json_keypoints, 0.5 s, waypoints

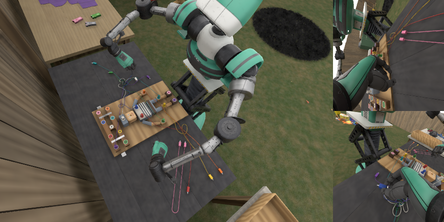R 362 -297 95, -32 -11 -94, -33 94 0, 2, tips 22 34 126, 21 58 126, 5 44 116, -9 33 67, -20 34 60. L 520 256 66, 17 -41 -90, 92 39 0, 9, tips 21 -30 124, 21 -63 125, 5 -44 116, -9 -33 67, -20 -34 60. Base. Camera 671 409 928, -34 -33 -88, -83 55 12
{"right": {"points": [400.3, -284.1, 208.1, 365.7, -307.5, 95.0, 358.5, -286.7, 95.1], "thumb": [22.0, 34.0, 125.8], "index": [21.5, 57.8, 126.5], "middle": [4.6, 44.1, 116.2], "ring": [-9.1, 32.6, 66.9], "little": [-19.7, 34.0, 60.2]}, "left": {"points": [499.0, 304.8, 174.1, 532.8, 261.7, 66.4, 506.2, 250.4, 66.4], "thumb": [21.5, -30.0, 124.5], "index": [21.0, -63.4, 125.0], "middle": [4.5, -44.3, 115.9], "ring": [-8.9, -32.9, 66.8], "little": [-19.7, -34.5, 60.2]}, "base": [0.0, 0.0, 0.000]}

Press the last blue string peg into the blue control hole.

{"right": {"points": [468.8, -212.9, 233.7, 479.3, -220.1, 114.0, 475.0, -200.6, 114.1], "thumb": [23.3, 45.1, 122.8], "index": [20.9, 51.8, 124.6], "middle": [4.6, 44.0, 116.1], "ring": [-9.4, 32.5, 66.8], "little": [-19.1, 34.2, 60.2]}, "left": {"points": [499.2, 304.8, 173.6, 533.2, 261.7, 65.9, 506.2, 250.3, 65.9], "thumb": [21.8, -29.6, 124.4], "index": [21.0, -63.5, 125.0], "middle": [4.5, -44.4, 115.9], "ring": [-8.8, -32.9, 67.5], "little": [-19.1, -34.5, 60.2]}}
